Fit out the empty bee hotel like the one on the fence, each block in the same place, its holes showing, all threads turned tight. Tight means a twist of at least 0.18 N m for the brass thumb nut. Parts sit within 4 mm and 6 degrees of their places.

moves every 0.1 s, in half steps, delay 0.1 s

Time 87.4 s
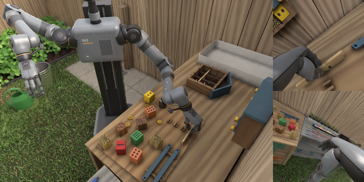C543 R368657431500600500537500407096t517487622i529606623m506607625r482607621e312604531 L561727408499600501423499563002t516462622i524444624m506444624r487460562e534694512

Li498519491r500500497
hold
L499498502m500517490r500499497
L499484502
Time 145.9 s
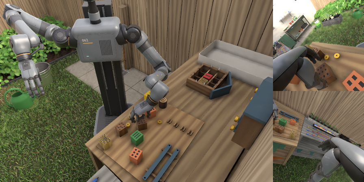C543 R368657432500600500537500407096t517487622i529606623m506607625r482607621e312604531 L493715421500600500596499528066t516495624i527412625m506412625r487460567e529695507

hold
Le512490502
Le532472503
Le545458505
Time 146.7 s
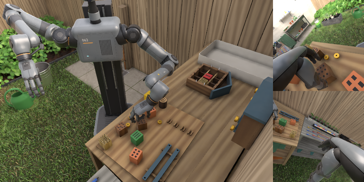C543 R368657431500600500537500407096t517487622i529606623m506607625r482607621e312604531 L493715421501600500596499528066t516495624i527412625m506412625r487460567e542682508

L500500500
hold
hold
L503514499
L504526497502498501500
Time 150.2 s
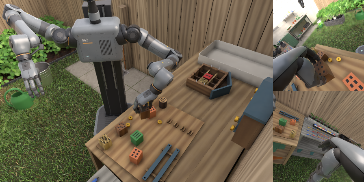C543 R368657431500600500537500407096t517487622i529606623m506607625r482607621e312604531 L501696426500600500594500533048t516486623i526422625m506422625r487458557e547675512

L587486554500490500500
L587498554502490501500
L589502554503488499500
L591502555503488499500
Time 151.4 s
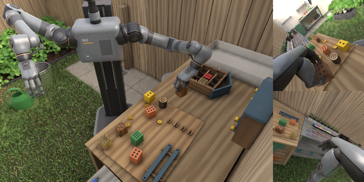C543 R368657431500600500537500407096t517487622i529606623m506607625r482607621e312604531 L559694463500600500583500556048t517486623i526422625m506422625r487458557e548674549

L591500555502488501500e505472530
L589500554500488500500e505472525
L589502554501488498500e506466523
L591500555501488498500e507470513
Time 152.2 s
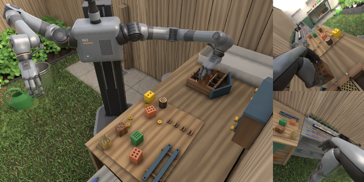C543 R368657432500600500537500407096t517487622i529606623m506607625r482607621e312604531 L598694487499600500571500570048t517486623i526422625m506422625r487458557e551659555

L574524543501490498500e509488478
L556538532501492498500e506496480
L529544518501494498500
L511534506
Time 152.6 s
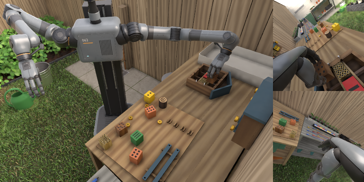C543 R368657431500600500537500407096t517487622i529606623m506607625r482607621e312604531 L610701495499600500567500574048t517486623i526422625m506422625r487458557e553658551

L502516501
hold
hold
hold
L500500500
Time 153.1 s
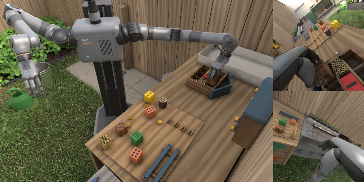C543 R368657431500600500537500407096t517487622i529606623m506607625r482607621e312604531 L610703495500600501567499575048t517486623i526422625m506422625r487458557e553659551

L499504497
L500508496502502501500
L500510496503502499500
L500508496
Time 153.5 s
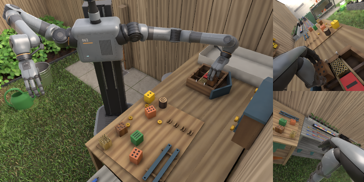C543 R368657431500600500537500407096t517487622i529606623m506607625r482607621e312604531 L610705494500600502567499574048t517486623i526422625m506422625r487458557e553659550

L501510498
L500510500
L500510500
L500508500
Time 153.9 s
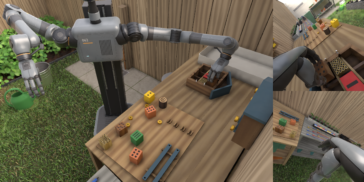C543 R368657432500600500537500407096t517487622i529606623m506607625r482607621e312604531 L611707494500600502567498574048t517486623i526422625m506422625r487458557e553660550

L500508500
L500510500
L500510500
L498510499
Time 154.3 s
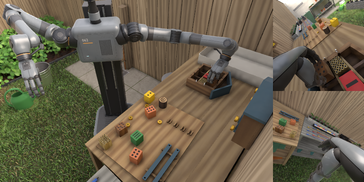C543 R368657431500600500537500407096t517487622i529606623m506607625r482607621e312604531 L611710494500600502567498574048t517486623i526422625m506422625r487458557e553661549

L498510499
L500510500
L500510500
L500510500
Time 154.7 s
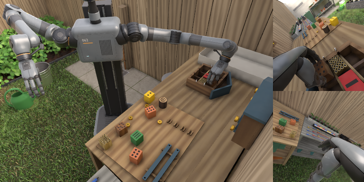C543 R368657431500600500537500407096t517487622i529606623m506607625r482607621e312604531 L611712494500600502567498574048t517486623i526422625m506422625r487458557e553662549

L499510502
L499510502
L500510500
L500508500
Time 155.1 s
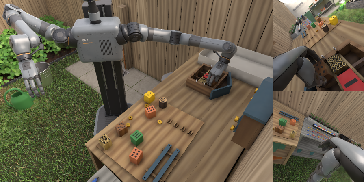C543 R368657432500600500537500407096t517487622i529606623m506607625r482607621e312604531 L611715494500600502567498574048t517486623i526422625m506422625r487458557e552663549

L500508500
L500506500
hold
L500500500
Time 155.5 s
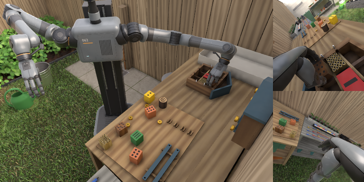C543 R368657431500600500537500407096t517487622i529606623m506607625r482607621e312604531 L611716494500600502567498574048t517486623i526422625m506422625r487458557e552663548

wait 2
Lt502479497i499510499m500510498
Lt499500500i500501500m500501500
Lt500501500i500499500m500499500
Lt500501500i500498500m500498500
Lt500501500i500498500m500498500
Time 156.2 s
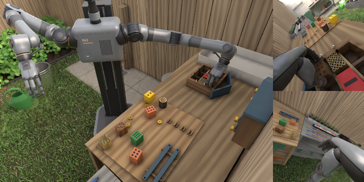C543 R368657431500600500537500407096t517487622i529606623m506607625r482607621e312604531 L611716494500600502567498574052t516489624i527420625m506420625r487458557e552663548

Lt500502500i500498500m500498500
Lt501507500i501492500m500493500r500501503
Li501493500r500501505
Lt500503500i500496500r500501505
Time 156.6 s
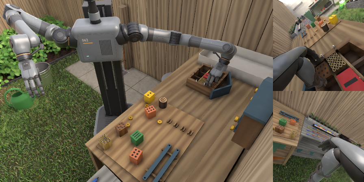C543 R368657431500600500537500407096t517487622i529606623m506607625r482607621e312604531 L611716494500600502567498574061t517493624i527415625m506415625r487459559e552663548

Lr500501506
Lt500499500
Lr500500503
L498490499
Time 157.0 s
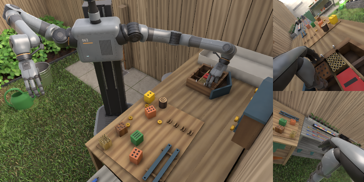C543 R368657431500600500537500407096t517487622i529606623m506607625r482607621e312604531 L611716494500600502567498574065t517494624i527413625m506413625r487460565e552663548

L495476497r500500501
L479466489
L456460477e494494533
L434468463
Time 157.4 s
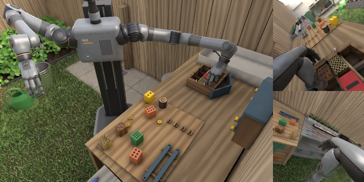C543 R368657431500600500537500407096t517487622i529606623m506607625r482607621e312604531 L608711492501600502567498574065t517494624i527413625m506413625r487460567e551662553

L419484453
L410494448501502503500
L406498446
L406502446
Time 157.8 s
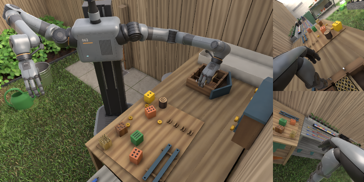C543 R368657432500600500537500407096t517487622i529606623m506607625r482607621e312604531 L590707482500600503568498573065t517494624i527413625m506413625r487460567e548666558

L406502446e492510511
L406500446e495506506
L406500446e498506499
L408500447497502501500
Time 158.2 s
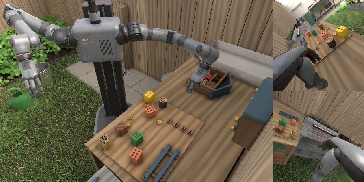C543 R368657432500600500537500407096t517487622i529606623m506607625r482607621e312604531 L570707469500600503568498573065t517494624i527413625m506413625r487460567e547668560

L409500445
L407500445
L408500447
L408500447
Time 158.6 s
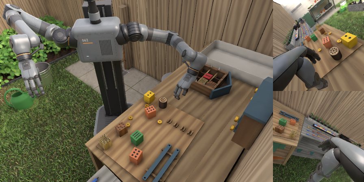C543 R368657432500600500537500407096t517487622i529606623m506607625r482607621e312604531 L550707457500600502569499573065t517494624i527413625m506413625r487460567e548669556

L408500447e515490463
L408498447
L409500445
L409500445
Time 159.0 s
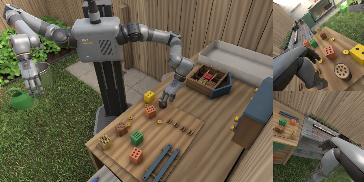C543 R368657432500600500537500407096t517487622i529606623m506607625r482607621e312604531 L530707445500600502569499573065t517494624i527413625m506413625r487460567e552666546

L411500446498500499500
L411500446
L412500445
L412500445
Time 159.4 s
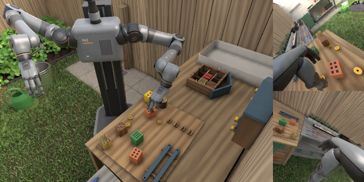C543 R368657432500600500537500407096t517487622i529606623m506607625r482607621e312604531 L510707433500600502569499572065t517494624i527413625m506413625r487460567e554665531

L410500444
L410500444498502499500
L410498444
L410498444
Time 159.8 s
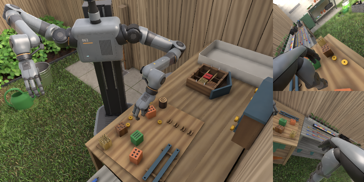C543 R368657431500600500537500407096t517487622i529606623m506607625r482607621e312604531 L490707421500600501570499572065t517494624i527413625m506413625r487460567e549671511

L408500443497500501500
L410500444
L408498443
L410500444
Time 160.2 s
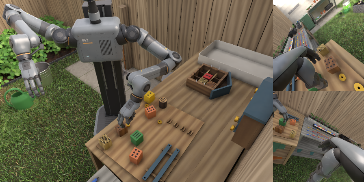C543 R368657431500600500537500407096t517487622i529606623m506607625r482607621e312604531 L470707408500600501570499572065t517494624i527413625m506413625r487460567e538676493

L409500445
L412506447497502501500
L422518450
L441530462
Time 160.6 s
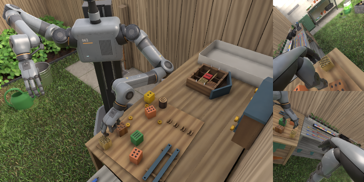C543 R368657431500600500537500407096t517487622i529606623m506607625r482607621e312604531 L450708397500600501571499571065t517494624i527413625m506413625r487460567e523678478

L466540478
L487534491
L496518498
hold
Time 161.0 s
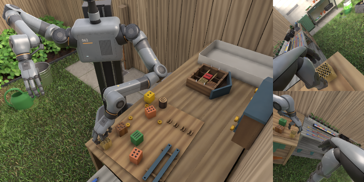C543 R368657431500600500537500407096t517487622i529606623m506607625r482607621e312604531 L443715392500600501571500571065t517494624i527413625m506413625r487460567e519680476

hold
hold
L501512498t500499500m500501500
L501524498t500489500i500505500m500505499r500500499
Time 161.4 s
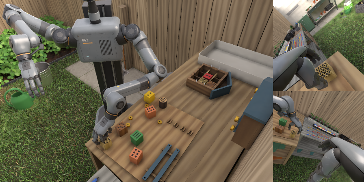C543 R368657431500600500537500407096t517487622i529606623m506607625r482607621e312604531 L444716392500600500571500571065t517494624i527413625m506413625r487460567e519681476

L498528499t500498500i500502500m500502500r500500501
L498524499t500491500i500505500m500505500r500500499
L499514502t500503500i500499500m500499500r500500501
Li500499500m500499500
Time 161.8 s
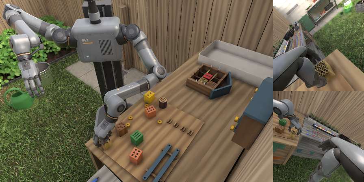C543 R368657431500600500537500407096t517487622i529606623m506607625r482607621e312604531 L443721392500600500571500571053t517487624i527417625m506417625r487460566e518682477

hold
hold
Lt500498500i500502500m500503500
Lt500495500i500504500m500505500
Li500505500m500505500
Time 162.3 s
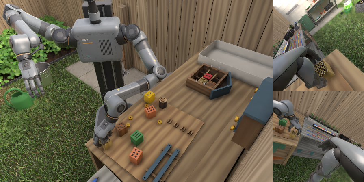C543 R368657431500600500537500407096t517487622i529606623m506607625r482607621e312604531 L443721392500600500571500571058t517490624i527416625m506416625r487460567e518682477

Lt500496500i500505500m500505500
Lt500496500i500505500m500505500
Lt500496500i500505500m500505500
Lt500496500i500505500m500505500
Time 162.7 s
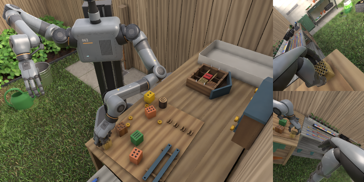C543 R368657431500600500537500407096t517487622i529606623m506607625r482607621e312604531 L443721392500600500571500571046t517485624i526422625m506423625r487460567e518682477

Lt500499500i500501500m500501500r500500499
Lt501485498i500507499m500507498r500500498
Lt502470492i499514497m500513495r500500497
Lt504461487i498519495m500518493r500500497
Lr500500497
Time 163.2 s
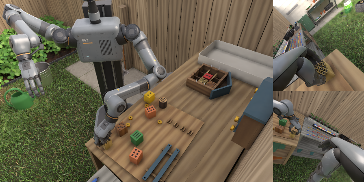C543 R368657431500600500537500407096t517487622i529606623m506607625r482607621e312604531 L443721392500600500571500571041t517482624i526425625m506425624r487460565e518682477

Lt504462487i498521495m500521493r500500497
Lt504462487r500500497
Lr500500497
L500496500
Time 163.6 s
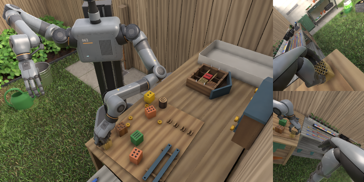C543 R368657431500600500537500407096t517487622i529606623m506607625r482607621e312604531 L443721392500600500571500571041t516482623i526425625m506425624r487460561e518682477

L500482500r500499497
L500464500
L500442500
L504422502r500499499
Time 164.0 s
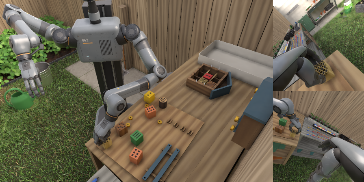C543 R368657431500600500537500407096t517487622i529606623m506607625r482607621e312604531 L443716392500600500571500571041t516482623i526425625m506425624r487459558e519680476

L517410507500494500500
L536410512501488498500
L562434524501482498500
L585460531500480500500
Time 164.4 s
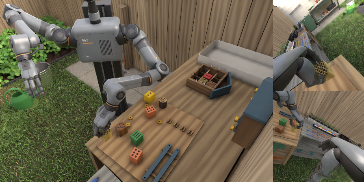C543 R368657431500600500537500407096t517487622i529606623m506607625r482607621e312604531 L449697394500600500566500575041t516482623i526425625m506425624r487458557e525675476

L599484536500478500500
L603496536500476500500
L602502538502476501500
L600502537503478499500
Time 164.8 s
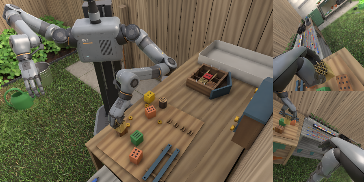C543 R368657431500600500537500407096t517487622i529606623m506607625r482607621e312604531 L470694402500600499552501585041t516482623i526425625m506425624r487458557e538675491

L600502537501478498500
L603500536500476500500
L600500537502476501500
L599500539503478499500
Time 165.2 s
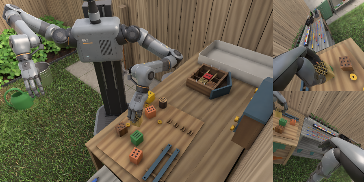C543 R368657431500600500537500407096t517487622i529606623m506607625r482607621e312604531 L492694410499600499537501593041t516482623i526425625m506425624r487458557e548672508

L599502540501478498500
L595500543501478498500
L595500547500476500500
L593500551500476500500
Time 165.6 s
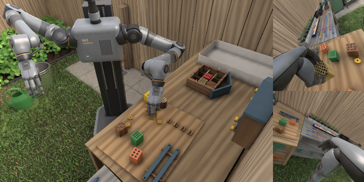C543 R368657431500600500537500407096t517487622i529606623m506607625r482607621e312604531 L513693420500600500520500598041t516482623i526425625m506425624r487458557e553668526

L591502555503478499500t506461487r500499499e495512579
L589500558503478499500
L587500562501476498500
L584500564500476500500
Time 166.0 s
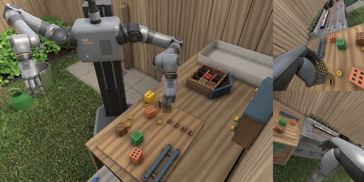C543 R368657431500600500537500407096t517487622i529606623m506607625r482607621e312604531 L533694432500600500503500600040t517482624i526425625m506425624r486457556e550671543

L582502568500478500500
L580502571502478501500
L575502576503476499500
L572500578501476498500
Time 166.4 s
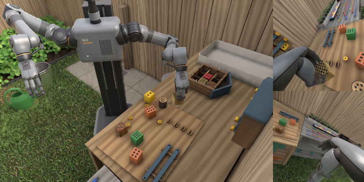C543 R368657432500600500537500407096t517487622i529606623m506607625r482607621e312604531 L551694448499600500486500599040t517482624i526425625m506425624r486457556e544675558

L568500581500478500500
L566502584500478500500
L564502585502478501500
L560500588502476501500
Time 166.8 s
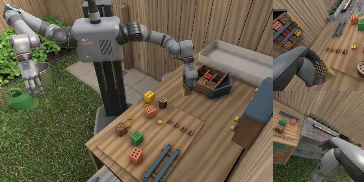C543 R368657432500600500537500407096t517487622i529606623m506607625r482607621e312604531 L566694467500600499469501595040t517482624i526425625m506425624r486457556e534678571

L556500588502476501500
L556502591501476498500
L555502592501478498500
L555500592500478500500
